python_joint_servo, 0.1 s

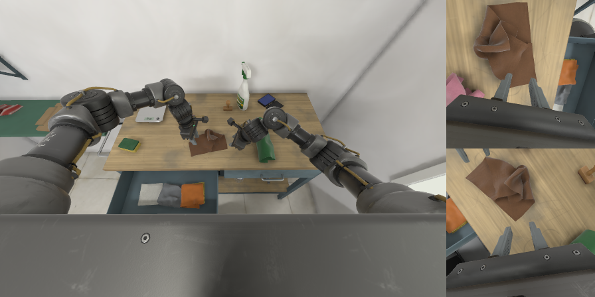R joints 45 19 -55 96 -72 -48 64, 538 -52 949, 36 34 -87, 90 -39 22, 36. L joints 73 20 -92 75 -72 -8 44, 556 142 937, -2 -14 -99, -99 16 -1, 36. Torso joints 892. Base. Head 0 59. Camera 118 0 1572, 52 0 -86, 0 -100 0
right.servo_j([0.785, 0.334, -0.964, 1.680, -1.254, -0.831, 1.113])
right.gripper.move(0.036)
left.servo_j([1.279, 0.350, -1.606, 1.316, -1.265, -0.136, 0.765])
left.gripper.move(0.036)
torso.move(0.892)
base.move(0.000, 0.000, 0.000)
head.move(-0.002, 1.028)

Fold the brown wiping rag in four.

right.servo_j([0.789, 0.307, -0.961, 1.619, -1.250, -0.815, 1.120])
left.servo_j([1.239, 0.404, -1.554, 1.397, -1.247, -0.193, 0.942])
